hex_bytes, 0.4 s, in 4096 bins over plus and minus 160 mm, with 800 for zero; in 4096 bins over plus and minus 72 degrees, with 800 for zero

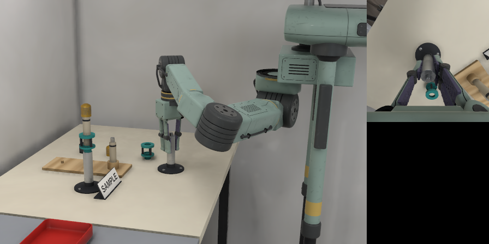R -31 505 1500, 0 100 0, -84 0 -55, 24. Base. Camera 584, 0 28 96, 100 -1 0

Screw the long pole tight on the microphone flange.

8008008007FE800557AC3800800800
